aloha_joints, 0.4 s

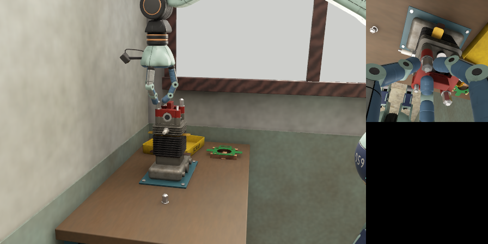R joints 13 47 62 1 66 98, 616 -148 241, -1 -1 -100, -36 -93 1, 19, tips 0 -18 146, 15 9 146, -15 9 146. Torso joints 299. Base. Camera 520 792 411, 2 -97 -25, -100 -3 1
[0.231, 0.819, 1.079, 0.020, 1.144, 1.702, 0.14, 0.000, -0.018, 0.146, 0.015, 0.009, 0.146, -0.015, 0.009, 0.146, 0.299, 0.000, 0.000, 0.000]

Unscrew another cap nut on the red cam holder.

[0.232, 0.826, 1.085, 0.022, 1.131, 2.407, 0.14, 0.000, -0.017, 0.146, 0.015, 0.009, 0.146, -0.015, 0.009, 0.146, 0.299, 0.000, 0.000, 0.000]
